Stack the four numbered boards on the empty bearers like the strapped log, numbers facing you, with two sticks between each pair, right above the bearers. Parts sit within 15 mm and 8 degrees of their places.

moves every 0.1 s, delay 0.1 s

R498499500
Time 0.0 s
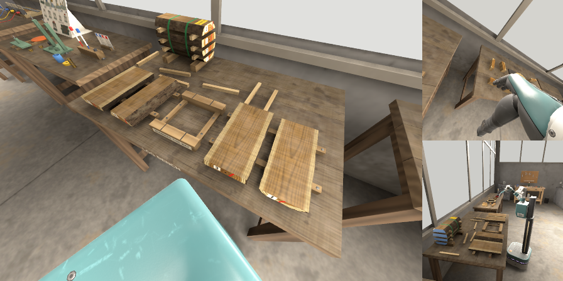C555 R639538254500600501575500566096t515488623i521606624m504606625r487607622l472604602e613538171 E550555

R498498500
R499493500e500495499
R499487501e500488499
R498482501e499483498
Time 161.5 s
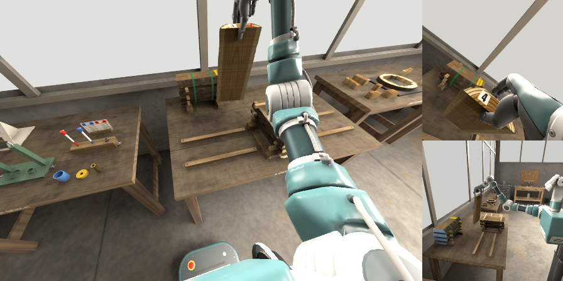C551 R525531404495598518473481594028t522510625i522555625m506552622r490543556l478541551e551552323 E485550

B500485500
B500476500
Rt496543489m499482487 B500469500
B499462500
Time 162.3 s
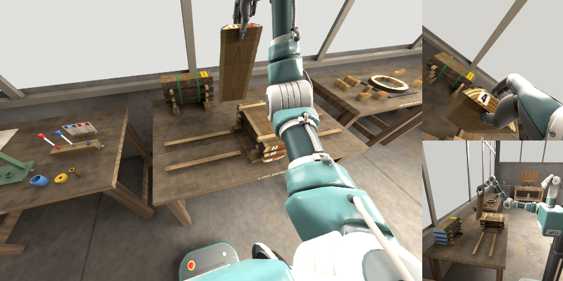C551 R526531404495598518473481594028t520510625i522554624m505552622r490543556l478541551e549552323 E485550

B499452500
B499454500
B499457500
B500462500
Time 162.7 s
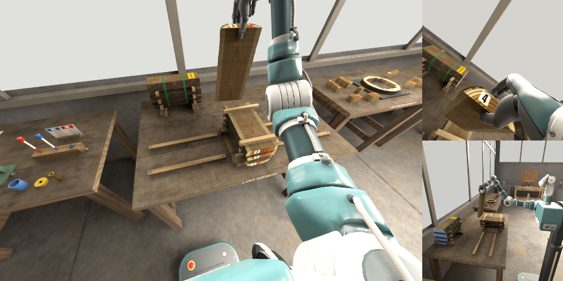C551 R525531404495598518473481594028t520510625i522554624m505552622r490543556l478541551e549552322 E485550

R498496497500500500500 B500468500
B500475500
B499483500
B500492500
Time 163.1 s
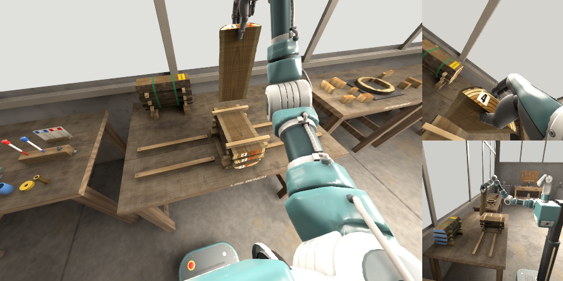C551 R525531404495598518473481594028t520510625i522554624m505552622r490543556l478541551e549552323 E485550

hold
hold
hold
R502496498
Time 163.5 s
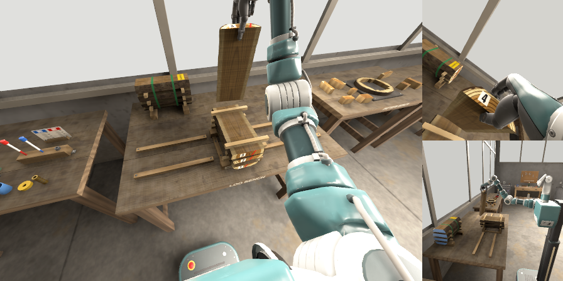C551 R524531404495598518473481594028t520510625i522554624m505552622r490543556l478541551e551552323 E485550

hold
hold
hold
hold
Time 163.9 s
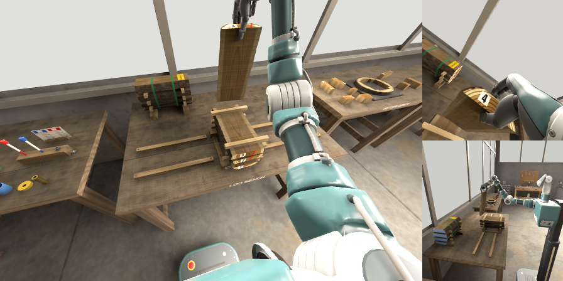C551 R525531404495598518473481594028t520510625i522554624m505552622r490543556l478541551e551552323 E485550

hold
R498498496500498500500
R498500496500495500500
R498504496500494500500
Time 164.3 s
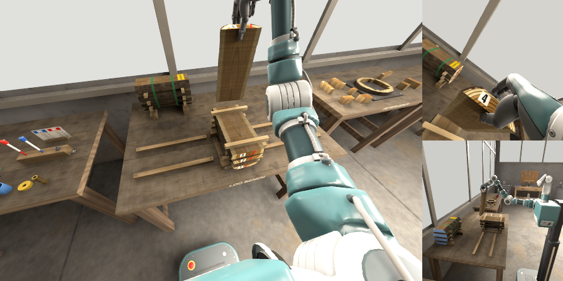C551 R525532403494598518471481594028t520510625i522554624m505552622r490543556l478541551e551552323 E485550

R498507495500493500500
R498509496501495500500
R498510497
R498506497500499500500
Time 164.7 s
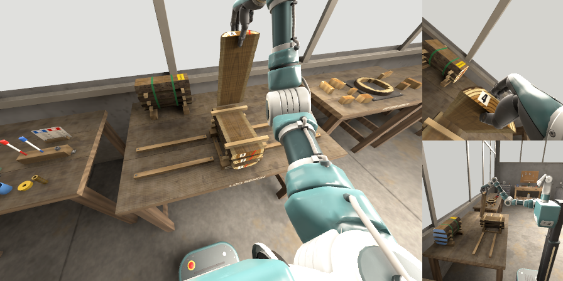C551 R524537403493598518464481591028t520510625i522554624m505552622r490543556l478541551e553556323 E485550

R498502497
R499498497t497544488m499482487
hold
hold
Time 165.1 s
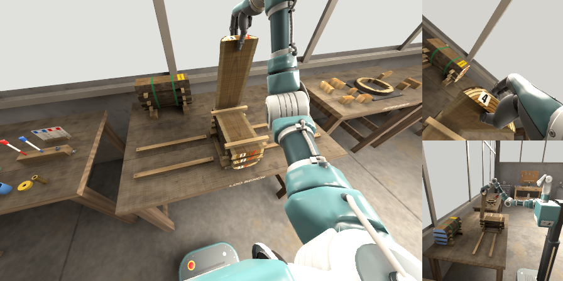C551 R524539403493598517463481591028t520510625i522554624m506552622r490543556l478541551e553559323 E485550

hold
R499496497
R498497496
R496499495
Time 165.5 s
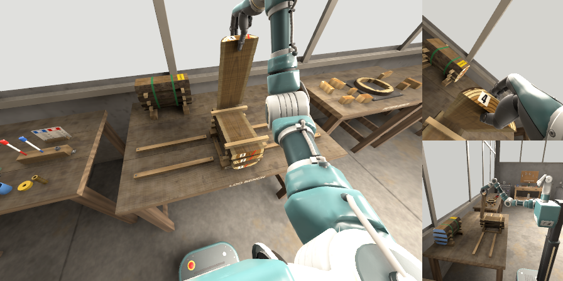C551 R524539403493598517463481591028t519510625i522554624m506553622r490543556l478541551e553559323 E485550

R496500494
R496500494
R498500495t499545488
R499501497
